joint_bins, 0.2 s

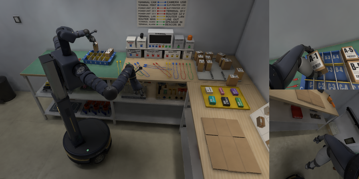R joints 109 88 -107 121 67 -108 119, 383 -478 160, -1 13 -99, 0 -99 -13, 90, tips 15 -6 124, 24 99 126, 7 99 125, -10 40 66, -21 40 59. L joints 102 82 -99 95 59 -72 84, 549 556 200, 22 -13 -97, -49 -87 1, 74, tips 15 -2 124, 23 -91 125, 6 -91 125, -10 -42 56, -22 -42 51. Torso joints 674. Base. Camera -305 -1363 1091, 47 63 -62, 79 -62 -3

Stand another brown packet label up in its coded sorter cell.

128 128 128 128 128 128 128 239 128 128 128 128 128 128 128 128 128 128 128 128 128 128 128 121 135 129 105 147 160 77 156 128 128 128 128 128 128 128 128 128 128 128 128 128 128 128 128 128 128 128
